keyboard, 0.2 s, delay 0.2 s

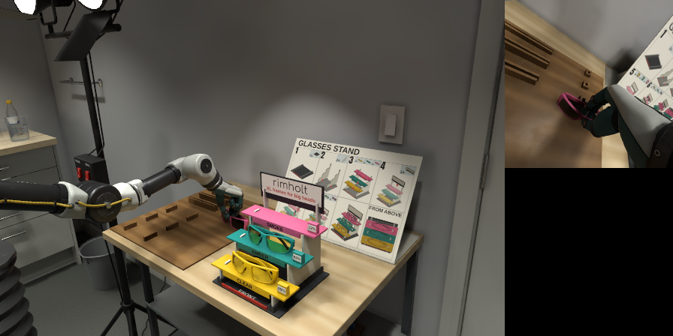R -102 534 1137, 0 100 0, 81 0 59, 2, tips 15 38 124, 24 54 125, 7 55 125, -10 40 63, -21 39 57. Base. Camera 582, -2 31 95, 100 5 0

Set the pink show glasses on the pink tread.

> r7 x2 little 1 1 -2
